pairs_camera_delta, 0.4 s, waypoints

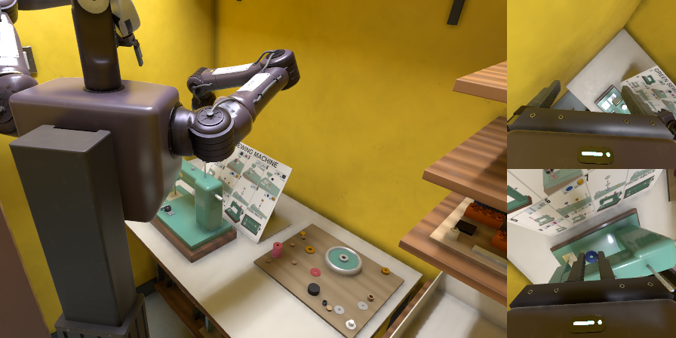R -175 -41 1214, -6 88 48, 39 46 -80, 22. L -470 -394 1218, 0 62 78, 99 10 -7, 110. Base. Camera 822, 6 -87 -48

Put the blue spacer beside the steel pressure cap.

R: position x=-68 y=-34 z=-24 rotation rx=+0.7 ry=-14.2 rz=-7.5 grip=-22 | L: position x=-1 y=+0 z=+0 | base forward=+0 left=+0 turn_left=+0.0
